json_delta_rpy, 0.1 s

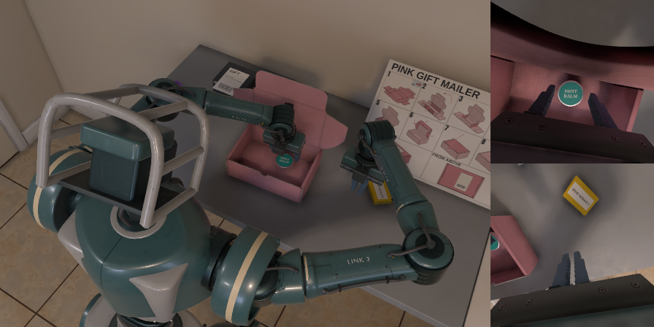R 463 -326 987, -1 0 -100, -10 -100 0, 9. L 541 -93 913, 27 0 -96, 0 -100 1, 64. Base. Camera -262 -360 1964, 54 27 -80, 45 -90 0

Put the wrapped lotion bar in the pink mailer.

{"right": {"position": {"x": 10.2, "y": -6.1, "z": -3.5}, "rotation": {"roll": 0.0, "pitch": 0.1, "yaw": -4.5}, "grip": 0.45}, "left": {"position": {"x": -1.0, "y": 2.5, "z": 19.6}}}
